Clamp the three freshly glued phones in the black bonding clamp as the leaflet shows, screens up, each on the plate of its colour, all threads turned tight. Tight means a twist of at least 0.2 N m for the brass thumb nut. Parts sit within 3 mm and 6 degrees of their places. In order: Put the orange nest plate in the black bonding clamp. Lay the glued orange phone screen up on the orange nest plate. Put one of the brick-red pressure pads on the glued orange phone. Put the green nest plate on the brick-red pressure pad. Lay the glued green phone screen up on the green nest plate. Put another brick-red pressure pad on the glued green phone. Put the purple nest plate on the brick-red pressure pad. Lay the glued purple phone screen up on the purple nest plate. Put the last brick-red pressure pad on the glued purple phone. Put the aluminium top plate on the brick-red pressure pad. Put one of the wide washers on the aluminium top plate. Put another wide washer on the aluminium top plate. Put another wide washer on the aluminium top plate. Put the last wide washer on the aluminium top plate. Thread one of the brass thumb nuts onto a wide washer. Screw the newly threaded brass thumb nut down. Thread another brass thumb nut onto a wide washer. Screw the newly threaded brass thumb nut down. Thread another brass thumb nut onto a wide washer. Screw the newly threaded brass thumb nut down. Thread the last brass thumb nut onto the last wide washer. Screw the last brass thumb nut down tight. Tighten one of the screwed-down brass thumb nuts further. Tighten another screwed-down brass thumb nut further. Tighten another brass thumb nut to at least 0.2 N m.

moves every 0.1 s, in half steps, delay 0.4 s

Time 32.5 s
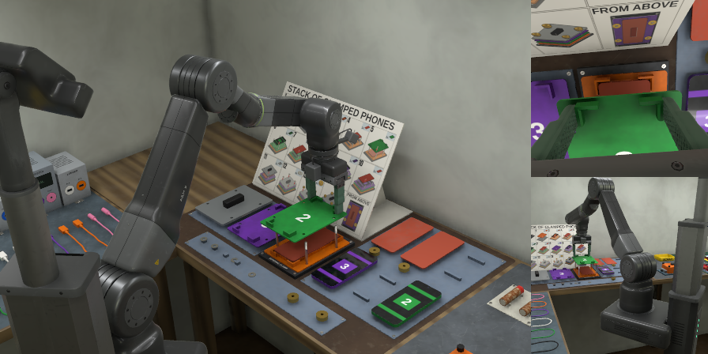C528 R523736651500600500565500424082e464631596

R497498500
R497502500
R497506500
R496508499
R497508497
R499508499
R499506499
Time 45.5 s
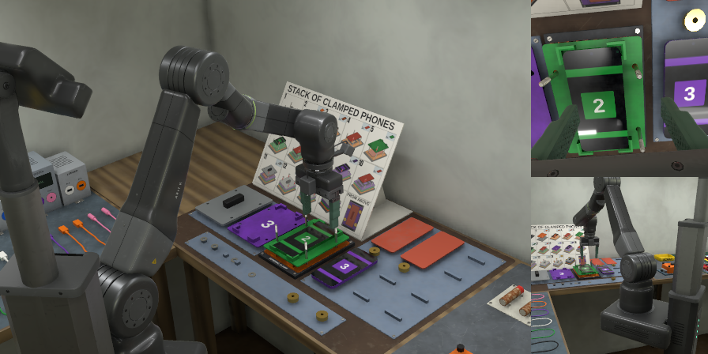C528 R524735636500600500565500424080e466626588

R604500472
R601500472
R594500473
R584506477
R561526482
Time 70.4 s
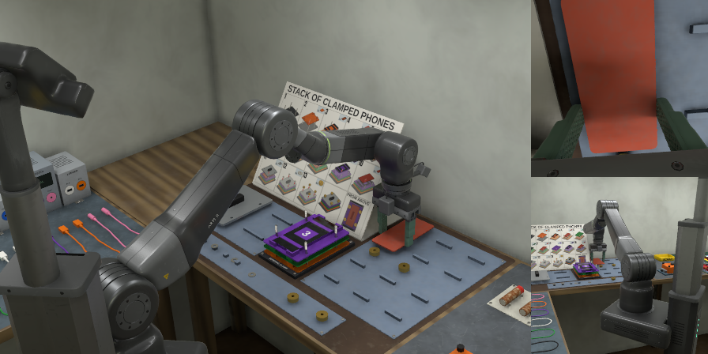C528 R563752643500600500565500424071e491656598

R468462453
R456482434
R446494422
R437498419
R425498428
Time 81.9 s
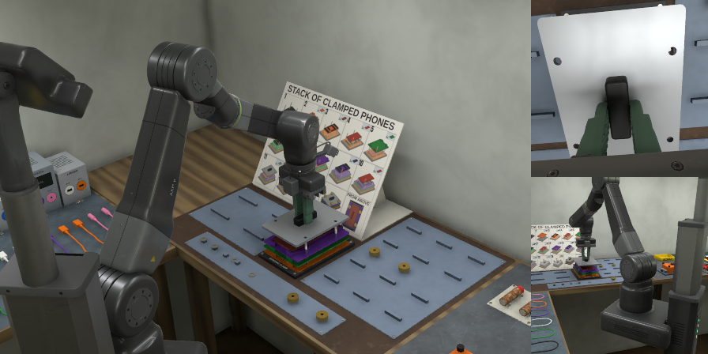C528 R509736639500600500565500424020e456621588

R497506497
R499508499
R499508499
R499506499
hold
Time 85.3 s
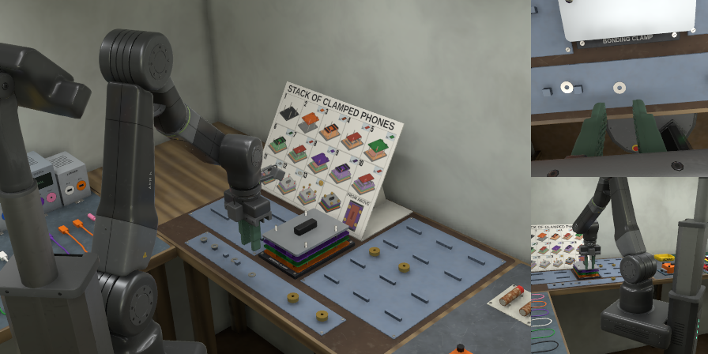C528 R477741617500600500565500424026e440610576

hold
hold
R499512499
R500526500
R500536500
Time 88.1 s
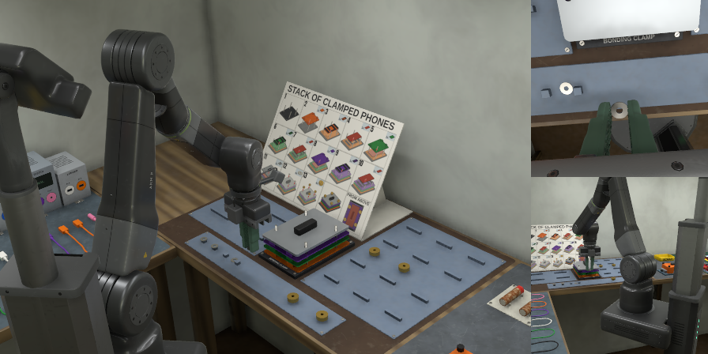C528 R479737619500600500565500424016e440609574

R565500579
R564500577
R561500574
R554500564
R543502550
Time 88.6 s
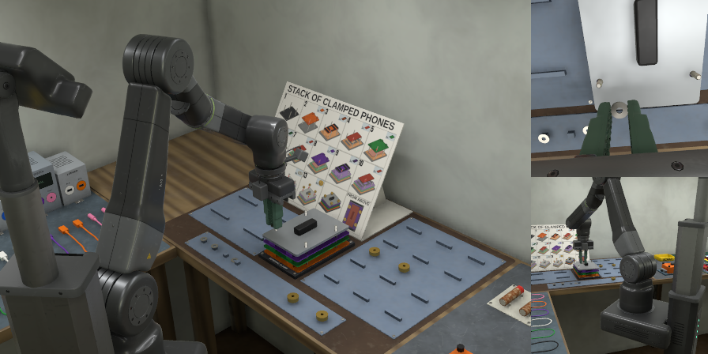C528 R495736638500600499565500424016e449618587

R525508531
R511516514
R503512503
hold
hold
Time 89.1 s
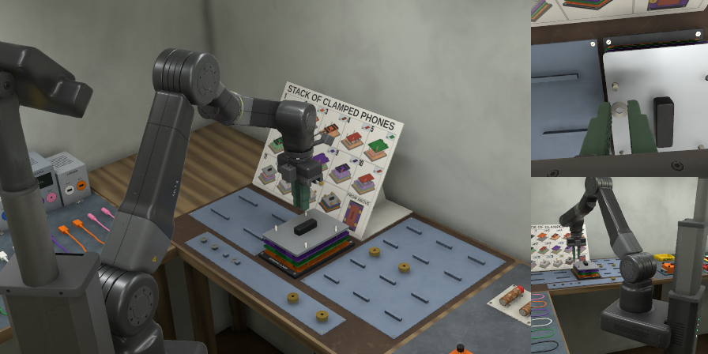C528 R509736655500600500565500424016e457628597

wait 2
R496500499
R496504499
R496506499
R496508499
R499508499
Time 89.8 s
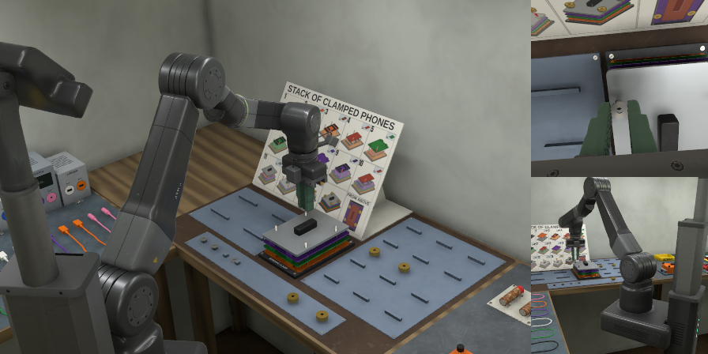C528 R511739657500600500565500424016e458630599

R499510499
R499510499
R499510499
R499508499
hold
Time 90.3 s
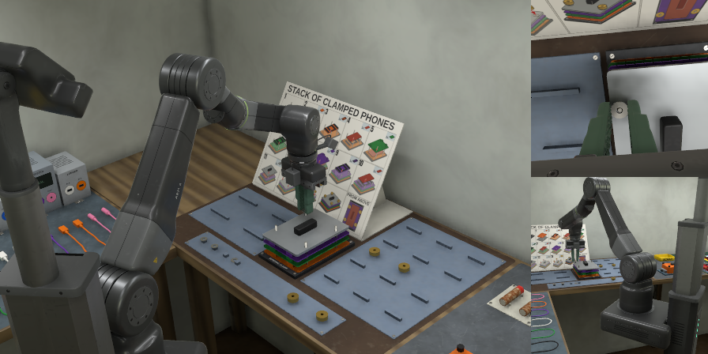C528 R510741657500600500565500424016e458631600

hold
hold
R497496497500500500510
R497498497500500500508
R499498499
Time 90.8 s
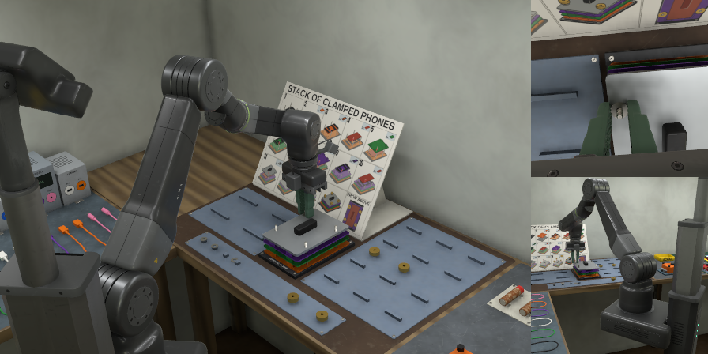C528 R510743657500600500565500424016e459632601

hold
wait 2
R496488499500492500500
R494470497500478500500
R482460490501468499500
R463464480501466499500
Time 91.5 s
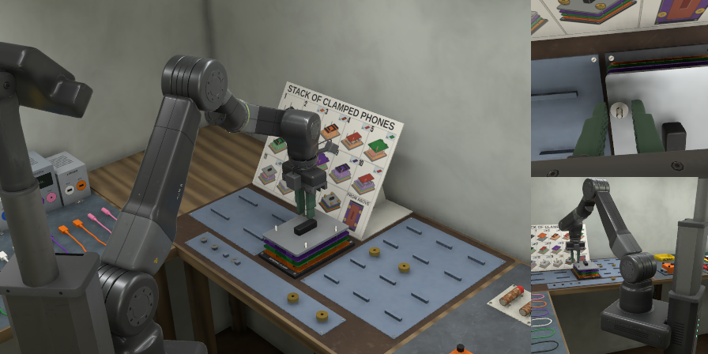C528 R510743657500600500565500424024e459632601

R440474467500466500503
R421488457500464500500
R409496449500464500500
R405498445500466500500
R405498445500466500500
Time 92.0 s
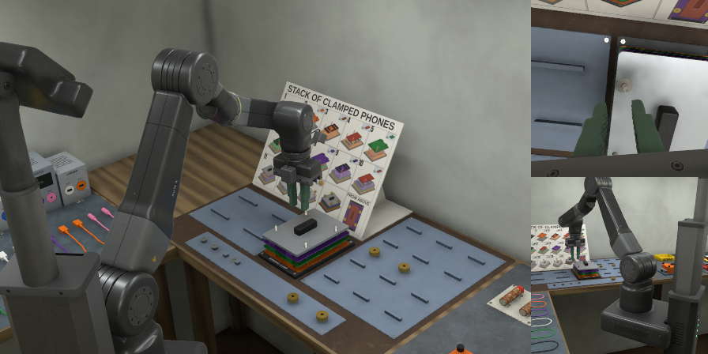C528 R505736654500600500581500441024e455627597

R406498446499466501500
R410502451499466501500
R424510457500464500500
R445526467500464500500
R469546483500466500500
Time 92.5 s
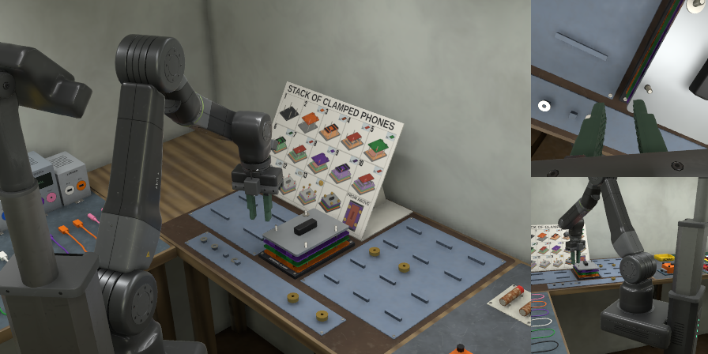C528 R481736640500600501596500471027e442615586

R487554493499466501500
R497546497499466501500
R499528499500474500500
hold
R500500497500496500500
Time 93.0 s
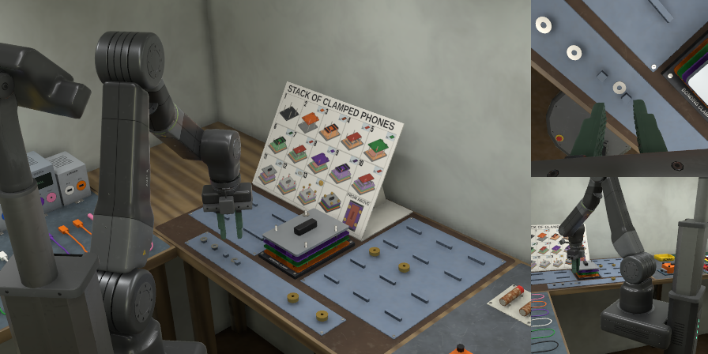C528 R466744632500600500600500506027e435613584

hold
hold
hold
hold
hold
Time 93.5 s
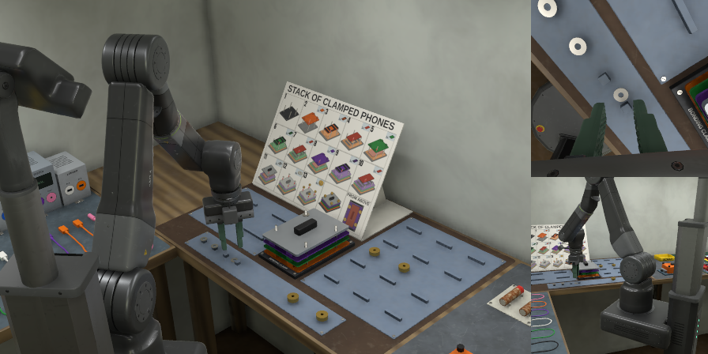C528 R466748632500600500598500519027e436615587

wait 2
R501500499500496500500
R501500499500490500500
R500500497500484500500
R500502497501480499500
R500510497501482499500
R499520499500486500500
R500530500
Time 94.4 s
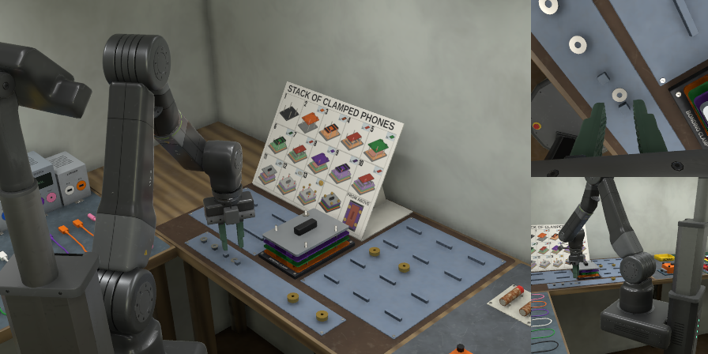C528 R466748632500600500597500525027e436615587

R500534500
R500532497
R499526496
R499514499
R499504499
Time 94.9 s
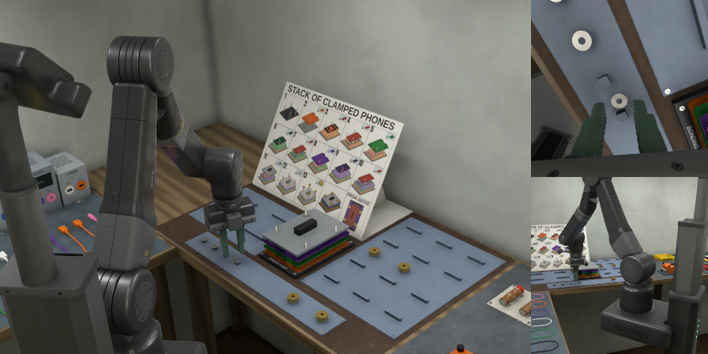C528 R466754632500600500594500535027e437617590

hold
R499502499500500500473
hold
hold
hold
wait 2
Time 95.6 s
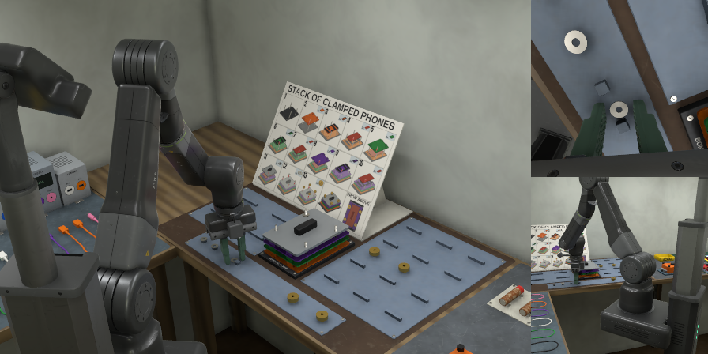C528 R466758632500600500594500535026e438620594

R499486499500514500500
R499466499500526500500
R499440499500532500500
R500424497500532500500
R507420499500532500500
R517430500500534500500
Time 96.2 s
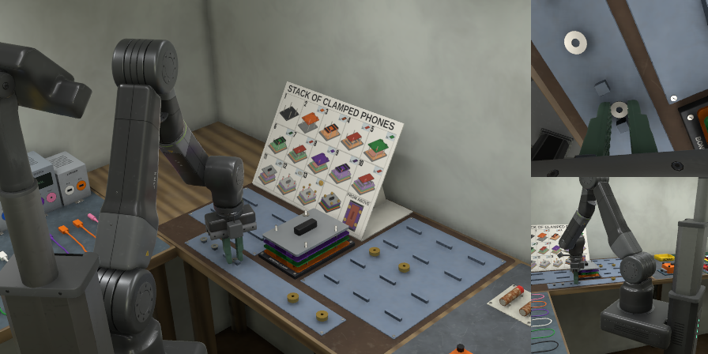C528 R466757632500600500595500531016e438619593

R540454503500534500500
R564476505500532500500
R585492504500532500500
R595498505500532500500
R600500506500532500500
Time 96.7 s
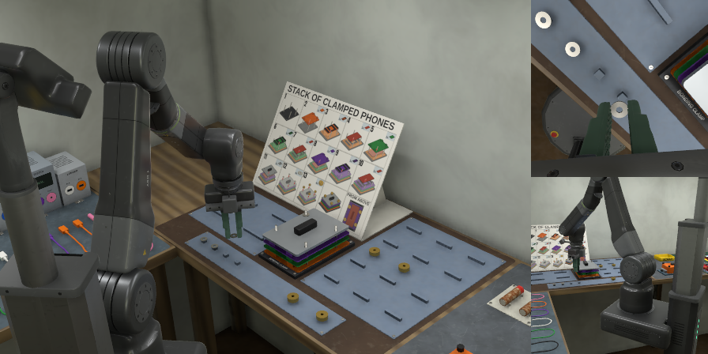C528 R468739632500600500600500502016e435611580

R602500507500532497500
R602500507500532497500
R599498507501532499500
R598498506501532499500
R595498505500532500500
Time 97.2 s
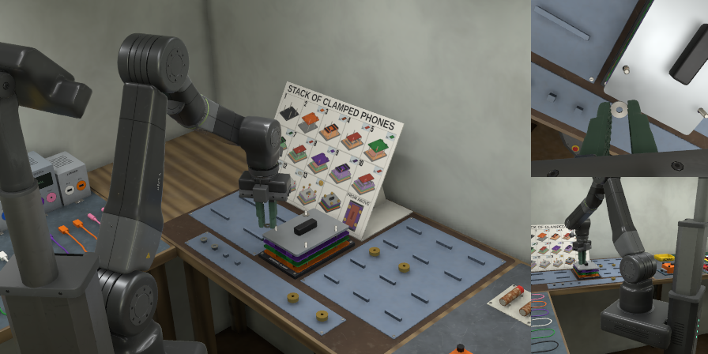C528 R493736634499600500595501469016e449616584

R582500504500532500500
R564502502499532499500
R537510500500532497500
R516516502501530499500
R504512499501520499500
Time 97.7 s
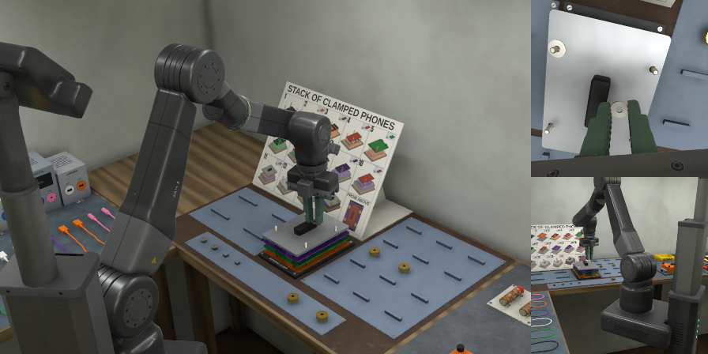C528 R517736636500600500583500444016e461623587

hold
hold
hold
R497498500
hold
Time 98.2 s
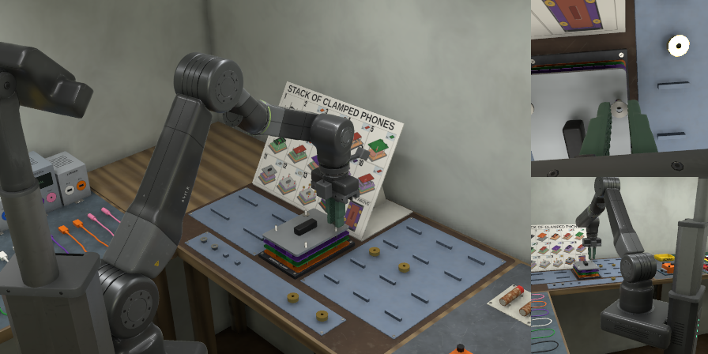C528 R527739637500600500565500424016e467628590

hold
R497498500
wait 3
R497498497
R494502497
R494506497
R497508497
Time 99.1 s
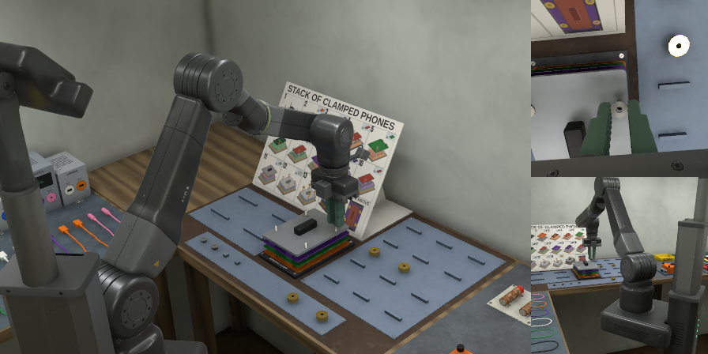C528 R527739637500600500565500424016e467628590

R499508499
R499510499
R499510499
R499510499
R499506499
hold
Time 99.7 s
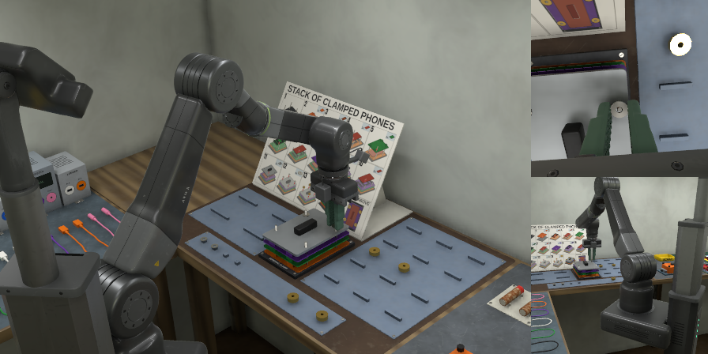C528 R527741637500600500565500424016e467628590

R497498497500500500500
hold
hold
hold
hold
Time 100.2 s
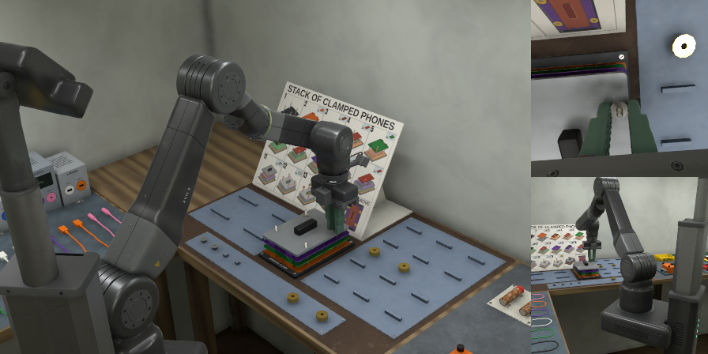C528 R527743637500600500565500424016e468629591

hold
hold
R499498499500500500510
R499498499500500500508
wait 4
R497488497
R496472499
R482462501500500500503
R460464502
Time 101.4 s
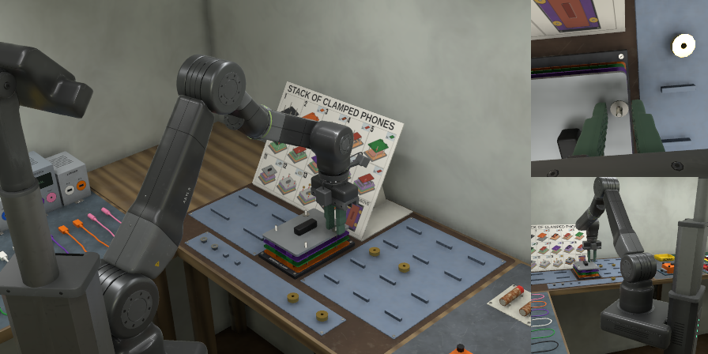C528 R527743637500600500565500424024e468629591

R435474505
R414486509
R399496511
R394498511
R394498511
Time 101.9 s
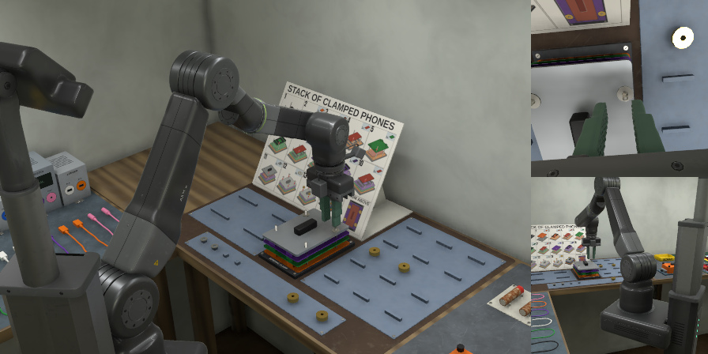C528 R522736637500600500565500424024e462624588

R395498510
R395498510
R395498510
R394500511
R394498511
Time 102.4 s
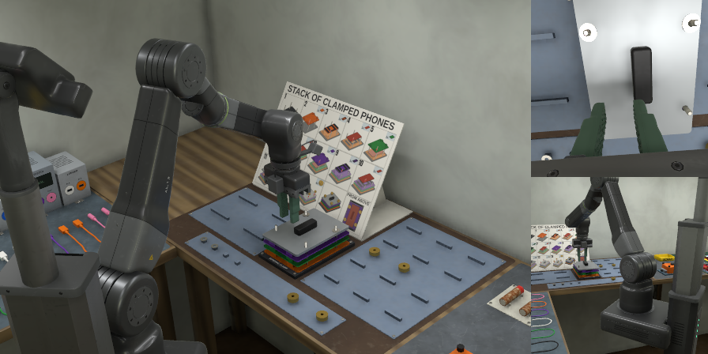C528 R498735640500600500565500424027e449618587

R399500509
R409504507
R429518508
R455538505
R479546501
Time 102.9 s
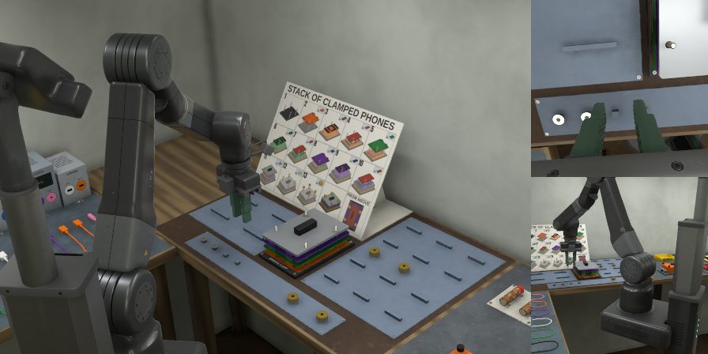C528 R470736643501600500565499424027e435614585

R493540498
R497526497
R500510497
hold
hold
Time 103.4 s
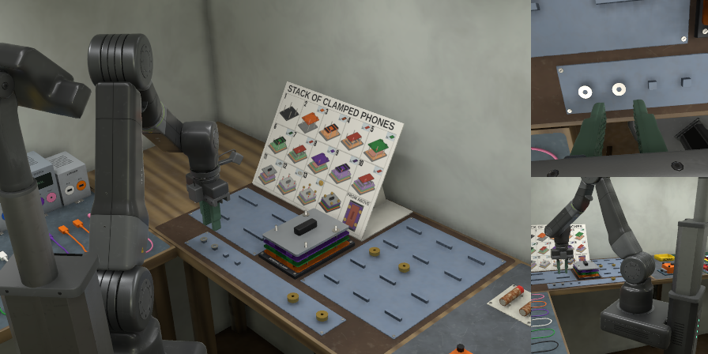C528 R453744645500600500565500424027e429616590

hold
hold
hold
hold
R501500499
hold
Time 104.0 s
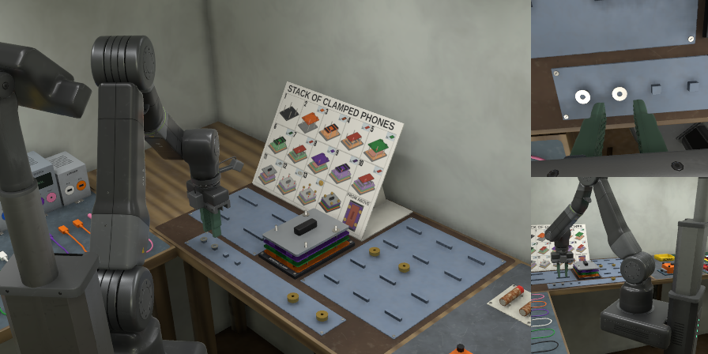C528 R453746645500600500565500424027e429616591

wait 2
R500512497
R500526497
R499536499
R500536500
R499530499
R500520497
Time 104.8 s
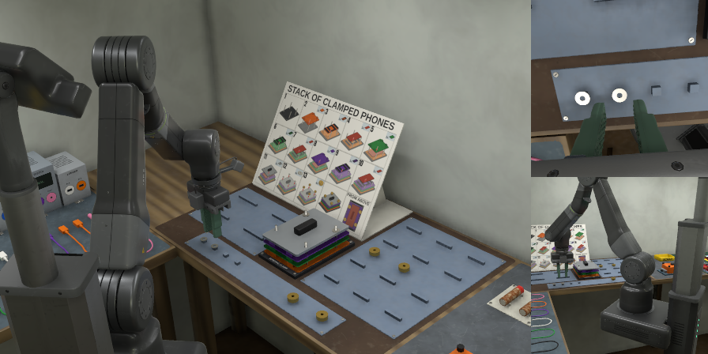C528 R454747645500600500565500424027e429617592

R500510497
hold
hold
R499498499500500500473
hold
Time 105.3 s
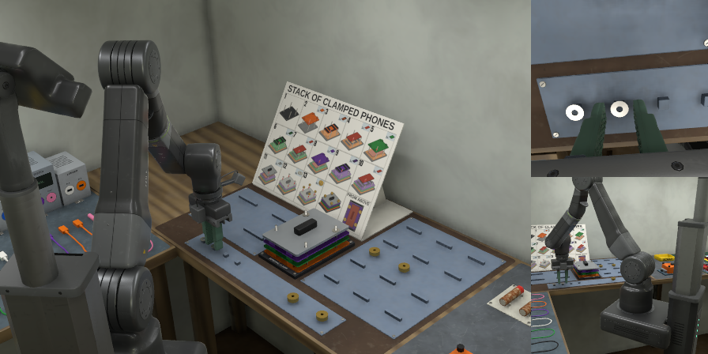C528 R454756645500600500565500424027e430621598

hold
hold
hold
hold
hold
hold
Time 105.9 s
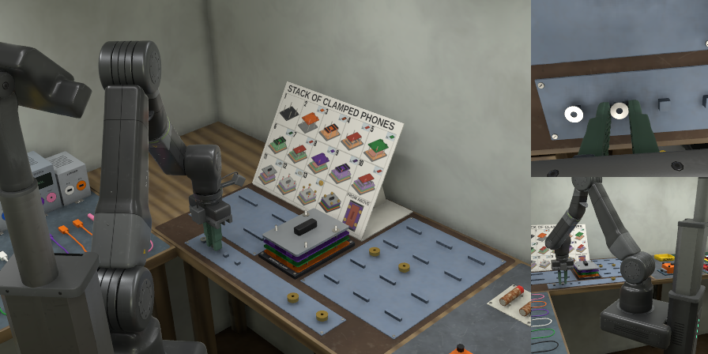C528 R454756645500600500565500424017e430621598

R500482497
R500464497
R499442499
R501428499
R509428497
R521438496
R544460494
R568480492
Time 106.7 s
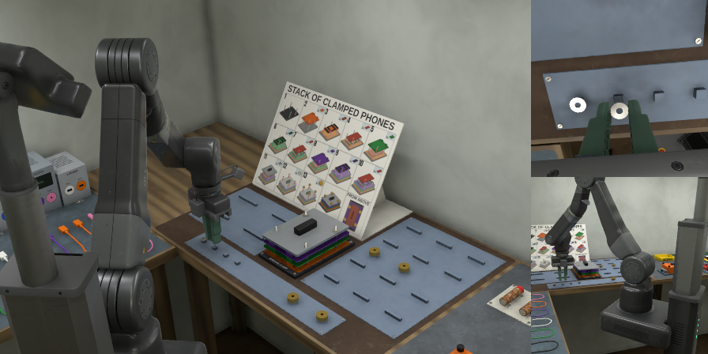C528 R454749645500600500565500424017e429618593

R585494490
R595498489
R596500487
R594500487
R578502488
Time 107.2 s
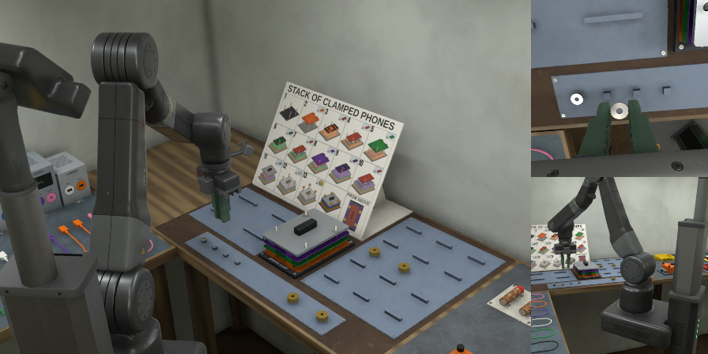C528 R465736644500600500565500424017e435614585

R560504489
R535512493
R516516496
R501512499
R499504499
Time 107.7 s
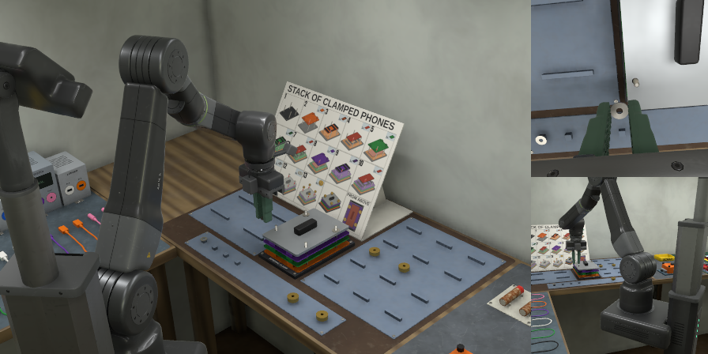C528 R489736641500600500565500424017e446617587

hold
hold
R499500499
R496504499
R496506499
